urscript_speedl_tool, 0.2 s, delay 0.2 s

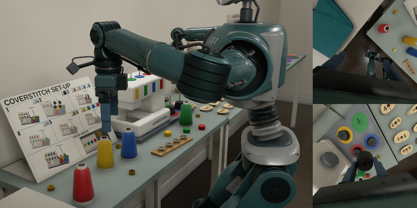R 101 396 1740, -1 100 0, 80 0 59, 47. L -116 302 855, 1 100 1, 4 -1 100, 110. Base. Camera 599, 0 30 96, 100 0 0

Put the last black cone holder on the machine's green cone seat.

speedl(in_tool([0.213, 0.003, 0.033, 0.00, -0.01, 0.16]), a=5) # right
rq_move(161) # right
speedl(in_tool([0.000, 0.000, 0.000, 0.00, 0.00, 0.00]), a=5) # left
rq_move(0) # left
set_base([0.000, 0.000, 0.00])
